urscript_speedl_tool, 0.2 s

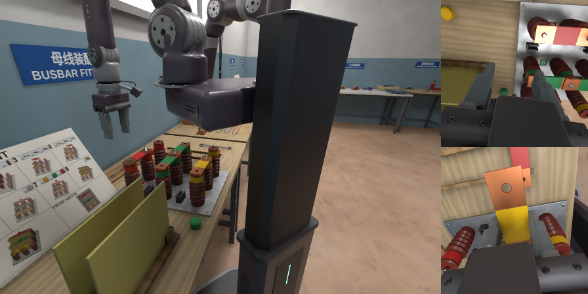R -71 310 965, -1 100 2, 96 1 -26, 40. L -327 214 624, -1 100 0, 37 0 93, 56. Base. Camera 1351, 0 39 92, 100 -1 0

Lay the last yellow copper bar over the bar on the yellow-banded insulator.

speedl(in_tool([-0.270, 0.118, -0.044, 0.00, 0.01, -0.04]), a=5) # right
rq_move(164) # right
speedl(in_tool([0.000, 0.000, 0.000, 0.00, 0.00, 0.00]), a=5) # left
rq_move(103) # left
set_base([0.000, 0.000, 0.00])
